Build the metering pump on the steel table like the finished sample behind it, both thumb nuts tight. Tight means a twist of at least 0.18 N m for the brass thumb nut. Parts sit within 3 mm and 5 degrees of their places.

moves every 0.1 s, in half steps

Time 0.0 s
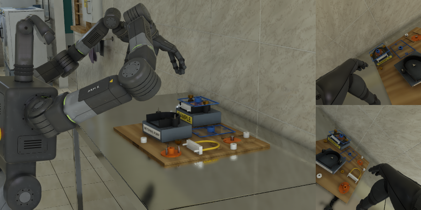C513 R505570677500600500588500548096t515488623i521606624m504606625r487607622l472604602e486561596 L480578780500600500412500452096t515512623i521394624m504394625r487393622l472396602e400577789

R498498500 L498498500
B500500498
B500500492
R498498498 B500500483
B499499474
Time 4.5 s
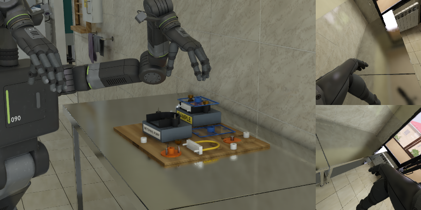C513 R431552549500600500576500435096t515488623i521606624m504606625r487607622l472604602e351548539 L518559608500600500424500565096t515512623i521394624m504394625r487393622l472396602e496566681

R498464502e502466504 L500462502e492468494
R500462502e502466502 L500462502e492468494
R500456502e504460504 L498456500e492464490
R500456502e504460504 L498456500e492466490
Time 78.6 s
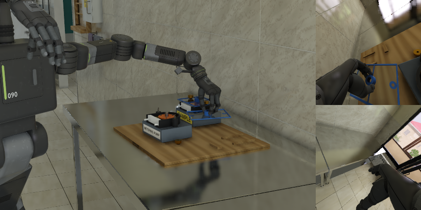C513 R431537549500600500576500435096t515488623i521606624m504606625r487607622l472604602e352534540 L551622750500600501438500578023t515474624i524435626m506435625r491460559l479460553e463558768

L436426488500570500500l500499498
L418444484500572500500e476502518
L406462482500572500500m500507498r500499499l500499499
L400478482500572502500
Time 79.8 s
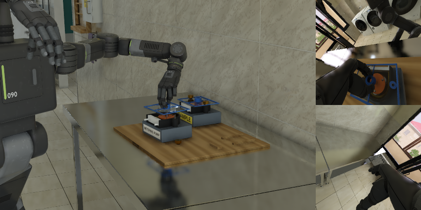C513 R431537549500600500576500435096t515488623i521606624m504606625r487607622l472604602e352534540 L508614742501600500544499590023t515474624i524435626m506435625r490458556l478458551e448557777

hold
hold
hold
L500498498500500504500
L500500498498500508500
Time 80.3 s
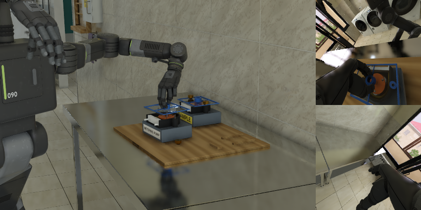C513 R431537549500600500576500435096t515488623i521606624m504606625r487607622l472604602e352533540 L508614742501600500545499589023t515474624i524435626m506435625r490458556l478458551e449557776

L500504498
L500508498500500504500
L500508498
L498508498
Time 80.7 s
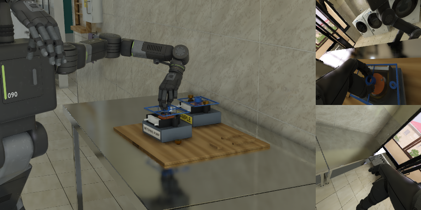C513 R431537549500600500576500435096t515488623i521606624m504606625r487607622l472604602e352534540 L509616742497600500545502589023t515474624i524435626m506435625r490458556l478458551e451557776

L498508498
L498508498
L500508498
L500508498
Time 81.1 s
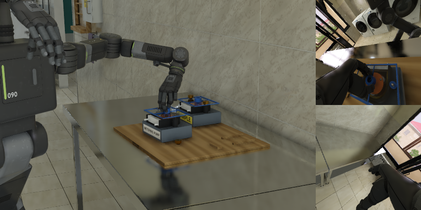C513 R431537549500600500576500435096t515488623i521606624m504606625r487607622l472604602e352534540 L508618742497600500545502589023t515474624i524435626m506435625r490458556l478458551e451557775

L500508498
L498506498
L498502498
hold
hold
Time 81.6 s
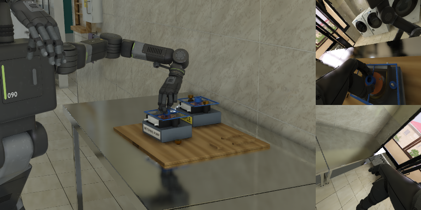C513 R431537549500600500576500435096t515488623i521606624m504606625r487607622l472604602e352534540 L508620742497600500545502589024t515474624i524435626m506435625r490458556l478458551e451557775

Lt501491498i499506498m500503499
Lt500501500i500501500m500501500
L500496498i500499500m500499500
L500494498t500501500i500498500m500498500
L500488498t500501500i500498500m500497500
L498482498t500502500i500497500m500497500
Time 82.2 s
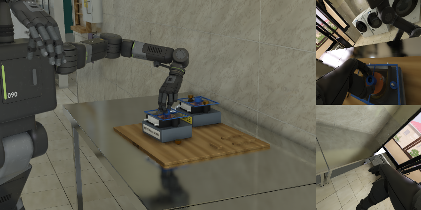C513 R431537549500600500576500435096t515488623i521606624m504606625r487607622l472604602e352533540 L509619742497600500545502589029t514476624i524433626m506432625r490458556l478458551e451557775

L500474494t500507500i500491500m500493500r500500503l500501503
L504468484t500506500i500492499r500501503
L516470452500506498500t501503500m500495500r500502507l501502506
L526478420500512498500l500501504
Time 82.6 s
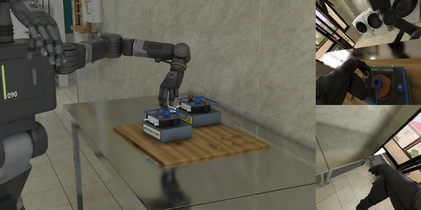C513 R431537549500600500576500435096t515488623i521606624m504606625r487607622l472604602e352533540 L511613736498600500547501588041t515482624i524425625m506426625r490460561l478460555e452557775

L532494402500516498500l500500503
L532512402500516498500r500500502l500500502
L528542416500516498500i500501500r500500502
L522566434500516498500r500500502
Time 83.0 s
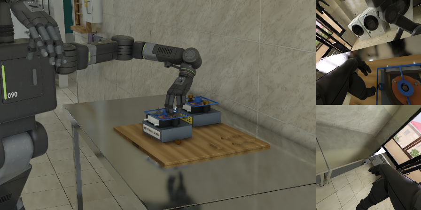C513 R431537548500600500576500435096t515488623i521606624m504606625r487607622l472604602e352533540 L517618718499600500557501582041t515481624i524425625m506425625r490460565l478460558e464559767

L514584456500518498500r500500502l501500501
L506588474500516496500
L502578488500512496500l500501501
L500558496500508498500l500501501
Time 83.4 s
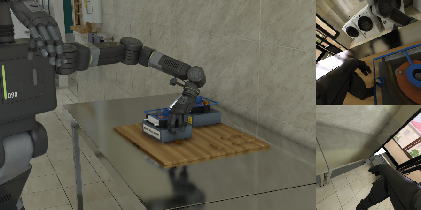C513 R431537549500600500576500435096t515488623i521606624m504606625r487607622l472604602e352533540 L519634714500600500564500577041t515481624i524425625m506425625r490460566l479460559e472561760

L498532498
hold
hold
hold
hold
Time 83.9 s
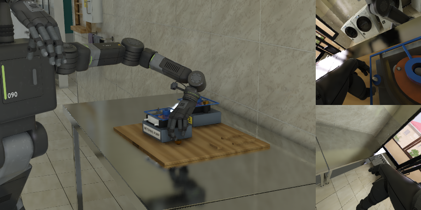C513 R431537549500600500576500435096t515488623i521606624m504606625r487607622l472604602e352533540 L519638713500600500565500576041t515481624i524425625m506425625r490460566l479461560e474562759

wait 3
L496506500500502500500t500495500i500505500m500505500
L496514502500504500500
L496520502t500495500i500505500m500505500
L498520500t500496500i500505500m500505500
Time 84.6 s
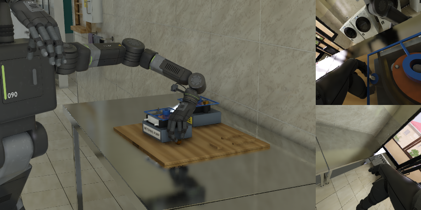C513 R431537549500600500576500435096t515488623i521606624m504606625r487607622l472604602e352533540 L519640714500600500567500575033t515477624i524430625m506430625r490460566l479461560e474563758

L498514498t500496500i500505500m500505500
L498508498t500496500i500505500m500505500
Lt500496500i500505500m500505500
L498500500t500496500i500505500m500505500
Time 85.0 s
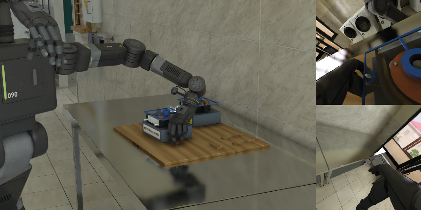C513 R431537549500600500576500435096t515488623i521606624m504606625r487607622l472604602e352533540 L519643714500600500567500575022t515473624i524436625m506435625r490460566l479461560e475563758

Lt499500500i500505500m500502500
Lt500499500i500501500
L498500498t500493498i499501499m500503498r500500499l500500499
Lt501487497i499503499m500505498r500500497l501500497
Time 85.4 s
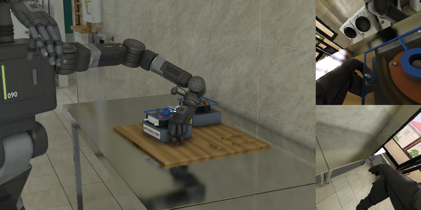C513 R431537549500600500576500435096t515488623i521606624m504606625r487607622l472604602e352533540 L519643714500600500567500575019t515473625i524439625m506438625r490460566l479461559e475563757

Lt501485496i499505498m500506498
Lr500500497l501499497
L498494500i499506498m500507497r500500497l501500497
L498472500r500500497l500500498
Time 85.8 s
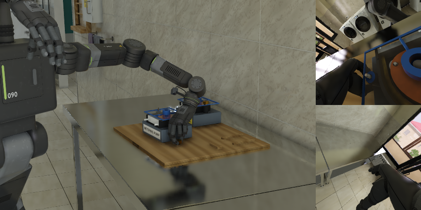C513 R431537549500600500576500435096t515488623i521606624m504606625r487607622l472604602e352533540 L519643714500600500567500574017t515471624i524439625m506438625r490460562l479460556e475563757

L498448500500496500500r500500497l500500498
L498440500500484500500
L496444500500470500500r500499497l500499498
L498448502500464500500
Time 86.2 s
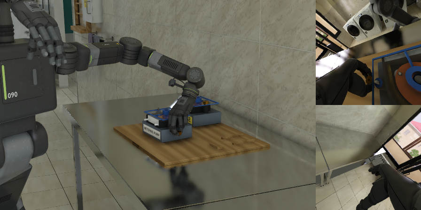C513 R431537549500600500576500435096t515488623i521606624m504606625r487607622l472604602e352533540 L519633714500600500559500581017t515471624i524439625m506438625r491460559l479460553e471561762

L498448502500462500500
L498450504500462500500r499499498l500499499e464492532
L498448504500464500500e462494532
L496450508500464500500e464498528
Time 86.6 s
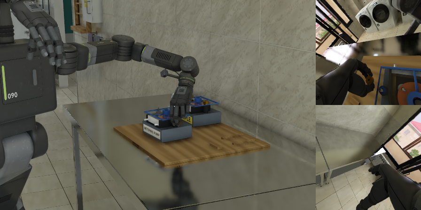C513 R431537549500600500576500435096t515488623i521606624m504606625r487607622l472604602e352534540 L518624715500600501536500593017t515471624i524439625m506438625r490459557l478459552e463559768

L496450510500464500500r500498499l500499499
L494456516500464500500
L494458522500462500500
L494472532500462500500
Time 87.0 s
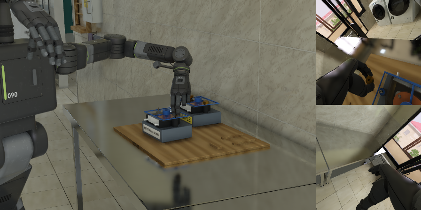C513 R431537549500600500576500435096t515488623i521606624m504606625r487607622l472604602e352534540 L518615718500600500511500599017t515471624i524439625m506438625r490457556l478458551e455557773

L492488540500464500500
L492504542500468500500
L492514536500472500500
L494512520500482500500
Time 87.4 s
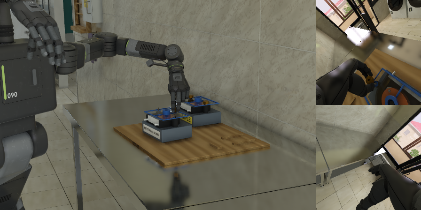C513 R431537549500600500576500435096t515488623i521606624m504606625r487607622l472604602e352534540 L517614725500600500490500599017t515471624i524439625m506438625r490457556l478458551e446556777

hold
L500498500
hold
hold
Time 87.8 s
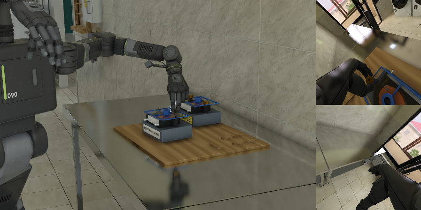C513 R431537549500600500576500435096t515488623i521606624m504606625r487607622l472604602e352534540 L516616727500600500485500599017t515471624i524439625m506438625r490457556l478458551e445556778

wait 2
L500500496
L500502494500502498500
L500506494
L498508496
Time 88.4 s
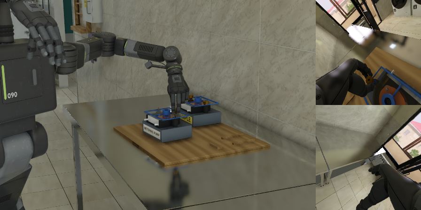C513 R431537549500600500576500435096t515488623i521606624m504606625r487607622l472604602e352534540 L516616727501600500485500599017t515471624i524439625m506438625r490457556l478458551e445556778

L498508498
L498508498
L500510498
L500510498
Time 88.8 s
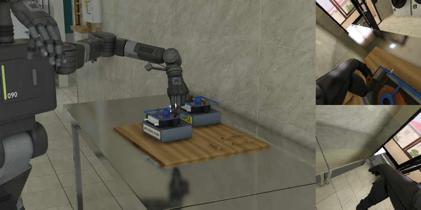C513 R431537549500600500576500435096t515488623i521606624m504606625r487607622l472604602e352534540 L516619727501600500486500599017t515471624i524439625m506438625r490457556l478458551e446556778

hold
hold
hold
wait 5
L500498498500496500500t501492498i500503499m500504499
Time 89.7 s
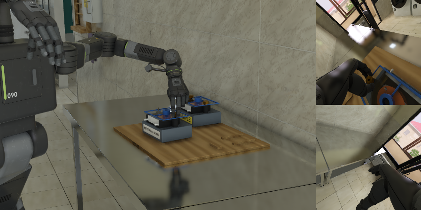C513 R431537549500600500576500435096t515488623i521606624m504606625r487607622l472604602e352534540 L516619727501600500486500599017t515471624i524439625m506438625r490457556l478458551e446556778

L500498500500492500500t500499500i500501500m500501500
L500498500500482500500t500501500i500499500m500499500
L500498502502468500500t500501500i500498500m500499500
L500500502502440500500t500502500i500498500m500498500
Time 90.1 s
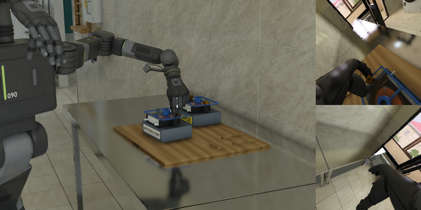C513 R431537549500600500576500435096t515488623i521606624m504606625r487607622l472604602e352534540 L517619727500600501469499595021t515473624i524437625m507435626r490457556l478458551e443555779

L500498500500418500500t500503500i500498500m500498500
L498498500500418500500t500503500i499495500m500495499r500502502l500501502
L498496498500428500500i499494500r500501504l500501503
L498498496500438500500m500497500r500503505l501502506
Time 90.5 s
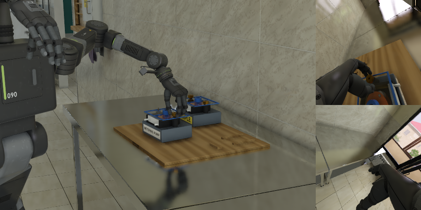C513 R431537549500600500576500435096t515488623i521606624m504606625r487607622l472604602e352534540 L516620728499600501424499566030t515475624i524431625m507431625r490458559l478459553e437545780

L498498496500440500500i500498500r500501506l500501504e500450488
L498498494498444500500i500501500r500500504l500500502e498476494
L498496496498444498500i500501500r500500504l500500502
L498498498500444500500r500500502e500516504
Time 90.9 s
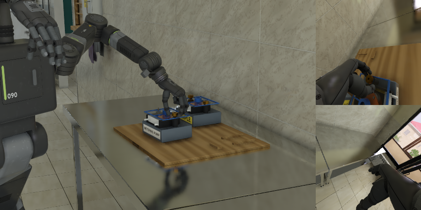C513 R431537549500600500576500435096t515488623i521606624m504606625r487607622l472604602e352534540 L516620727499600500405499532030t515476624i524431625m507430625r490460564l478460557e436539778

L500498498500434500500r500500502
L502498496500418500500l501500501
L502496496500406498500r500500501
L502496496502398498500
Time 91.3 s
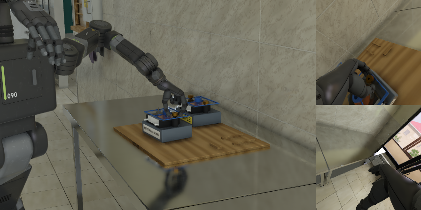C513 R431537549500600500576500435096t515488623i521606624m504606625r487607622l472604602e352534540 L516619727500600499403499476030t515476624i524431625m507430625r490459566l479460558e441545778

L502498496502394500500l500501501
L502498496500392500500
L500498496500408502500
L498498496502446502500
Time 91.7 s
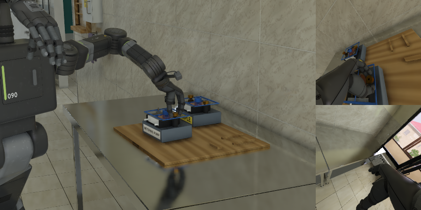C513 R431537549500600500576500435096t515488623i521606624m504606625r487607622l472604602e352534540 L517619726500600499438499421030t515476624i524431625m507430625r490460566l479461559e457552772

hold
hold
hold
hold
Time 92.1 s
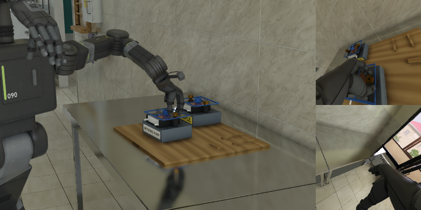C513 R431537549500600500576500435096t515488623i521606624m504606625r487607622l472604602e352534540 L516619727500600500441500419030t515476624i524431625m507430625r490460566l479461559e459553770

hold
L500500498
hold
L498500498
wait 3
Lt500495500i500505500m500505500
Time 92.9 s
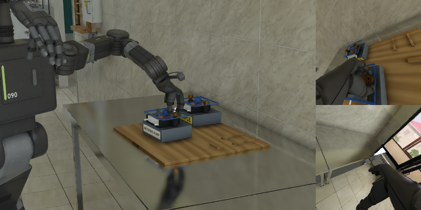C513 R431537549500600500576500435096t515488623i521606624m504606625r487607622l472604602e352534540 L516620726499600500441500419030t515476624i524431625m507430625r490460566l479461559e459553770

L498494500500504500500
L498494500500510500500t500495500i500505500m500505500
L498492500500518500500t500493498i500503499m500503498
L498494498500538500500t501485496i499507498m499506497r500500497l500500498e466490522
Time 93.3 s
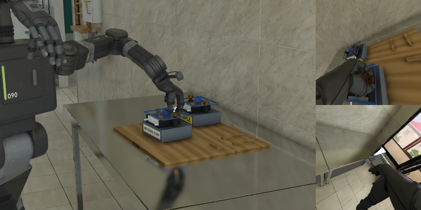C513 R431537549500600500576500435096t515488623i521606624m504606625r487607622l472604602e352534540 L516619727499600500436499423020t515471624i524435626m507435625r490460566l479461559e458552771

L498494500500574500500t502481493i499509497m499509496l501500497
L498496500498602500500t501482494r500500497
L498496502500612498500t501482494i499510497m500509497r500500497l501499497
L498494502500608498500t500483494i498509497r500500497
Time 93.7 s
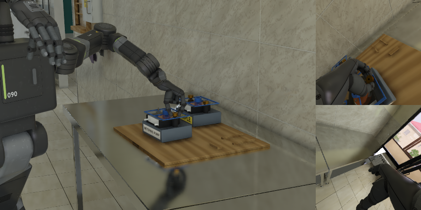C513 R431537549500600500576500435096t515488623i521606624m504606625r487607622l472604602e352533540 L516619727499600500403499474017t516469624i524437625m506436624r490460562l479461556e443546778

L498496500500590500500t500484495i498508498m500508498r500500497l500500498
L500496500498574500500t499485496r500500497l500500498
L500496500498564500500t499486496i499508498m500507498l500500498
L500496500498560500500t499488496i499506498m500506498r500499497l500499498
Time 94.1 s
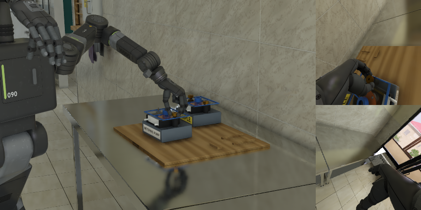C513 R431537549500600500576500435096t515488623i521606624m504606625r487607622l472604602e352533540 L516619727499600501403499524018t516469624i523436625m506436625r490460559l479460554e437539778

L500496500500558500500t499491497i500505498m500504498
L500496500500554500500t499493498i500504499m500503499l500499499
L502496500500552500500t498494498r499499499l500499499
L500496500500554500500t499492498i499505499m500504499
